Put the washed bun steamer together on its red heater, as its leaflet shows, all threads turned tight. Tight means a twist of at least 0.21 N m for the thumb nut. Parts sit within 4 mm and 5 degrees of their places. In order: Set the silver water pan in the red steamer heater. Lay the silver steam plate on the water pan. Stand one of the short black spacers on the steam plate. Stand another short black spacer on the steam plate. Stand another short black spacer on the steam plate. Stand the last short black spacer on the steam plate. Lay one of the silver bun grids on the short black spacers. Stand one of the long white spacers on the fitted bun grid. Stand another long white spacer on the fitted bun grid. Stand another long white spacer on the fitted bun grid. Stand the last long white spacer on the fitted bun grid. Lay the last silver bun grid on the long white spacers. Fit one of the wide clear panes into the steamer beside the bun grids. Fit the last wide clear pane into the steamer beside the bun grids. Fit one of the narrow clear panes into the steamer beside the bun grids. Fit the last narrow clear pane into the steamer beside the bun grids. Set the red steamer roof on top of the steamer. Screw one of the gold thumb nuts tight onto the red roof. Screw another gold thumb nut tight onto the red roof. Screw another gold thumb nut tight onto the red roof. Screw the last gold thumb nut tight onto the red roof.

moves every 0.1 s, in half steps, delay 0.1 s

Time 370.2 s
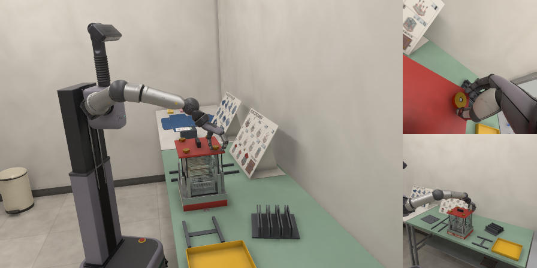C517 R508614577500600500598500478037t503512604i518561605m503561605r489561602e413549590

R440496491t506505500e445476465
R453498413500498500500
R486500384502498500500t500501500
R525504430t499500500r499494499
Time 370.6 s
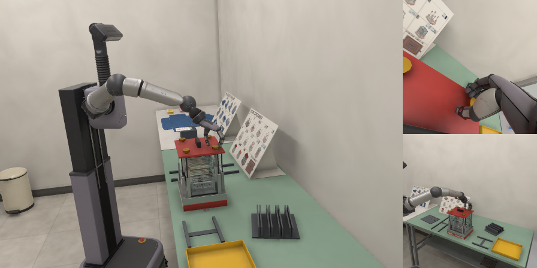C517 R503613579501600500598499481033t513518605i518561605m505566606r490565603e408549585

R548502507500498500500
R539498589
R508496622
R465496571t507503500
